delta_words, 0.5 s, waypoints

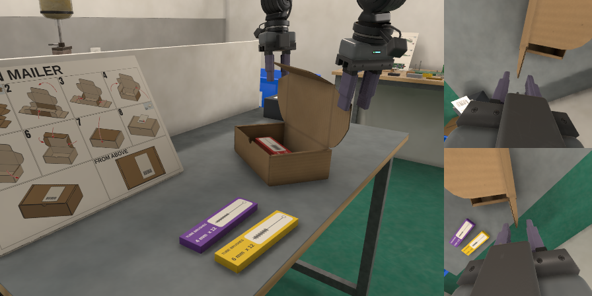R 267 156 709, -5 99 16, 95 0 31, 36. L 162 156 1039, 5 99 -15, -95 0 -32, 36. Base. Camera 1099, 0 34 94, 100 -1 0

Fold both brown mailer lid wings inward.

R down 11 away 2 tipaway 0 close 35 L right 1 down 11 near 2 tipaway 0 close 36 B500500500
